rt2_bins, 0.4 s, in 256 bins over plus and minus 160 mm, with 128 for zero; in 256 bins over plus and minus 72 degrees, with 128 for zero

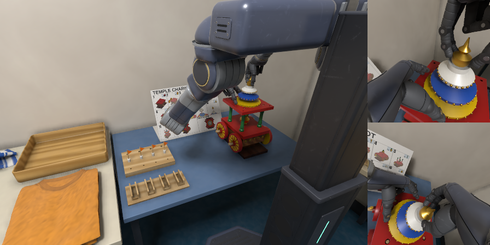R 413 -167 319, 0 0 -100, 91 -41 0, 27, tips 10 24 124, 24 66 125, 6 66 125, -10 43 56, -22 42 51. L 452 -135 225, -42 -49 -76, -70 71 -8, 96, tips 18 10 122, 24 -104 125, 6 -107 125, -10 -40 66, -22 -39 60. Base. Camera -343 458 625, 82 -30 -49, -35 -94 -2

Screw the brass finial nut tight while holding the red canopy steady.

0 127 127 128 128 128 153 150 130 126 129 128 134 128 128 133 128 128 128 132 127 128 131 127 127 128 128 128 130 0 130 128 128 128 128 128 128 128 128 128 128 128 128 128 128 128 128 128
